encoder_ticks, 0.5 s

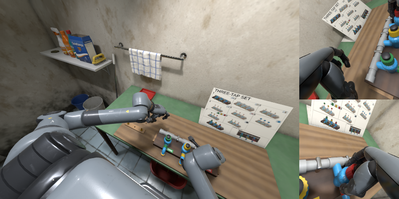R joints -4 19 -45 121 -27 -103 84, 414 -149 103, 0 0 -100, 71 -70 0, 40, tips 17 17 124, 26 75 125, 6 74 124, -13 41 66. L joints 9 65 -33 136 42 -59 25, 465 163 179, 1 0 -100, -81 58 -1, 22, tips 17 -20 108, 26 -73 109, 6 -44 75, -13 -40 66. Torso joints 743. Base. Camera 122 40 702, 63 35 -70, 48 -88 0
2004,2270,1536,3423,1741,876,3004,40,17,17,124,26,75,125,6,74,124,-13,41,66,2155,2785,1676,3592,2525,1382,2333,22,17,-20,108,26,-73,109,6,-44,75,-13,-40,66,743,0,0,2048

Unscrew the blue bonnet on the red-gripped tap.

1973,2551,1571,3561,2015,1242,2652,21,19,40,119,25,63,122,6,64,122,-13,41,61,2156,2785,1675,3591,2526,1381,2332,22,17,-20,108,26,-73,109,6,-44,75,-13,-40,66,743,0,0,2048
